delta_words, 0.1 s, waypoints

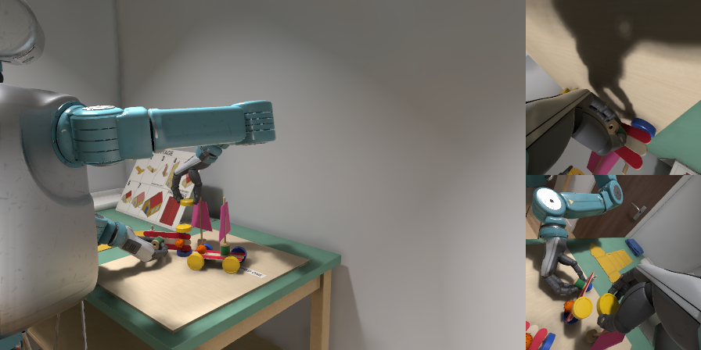R -223 289 1142, 0 100 0, -92 0 40, 39, tips 15 20 124, 21 73 125, 3 74 125. L -313 417 1102, 22 19 96, -79 -54 28, 18, tips 15 -29 123, 21 -61 125, 4 -64 125. Base. Camera 462, 0 18 98, 100 0 0

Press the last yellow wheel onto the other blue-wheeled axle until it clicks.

R left 49 down 29 away 1 cw 1 close 15t501517497i499488498m500495499 L up 1 cw 1 close 15t502485495i499506498m501507497 B500501501
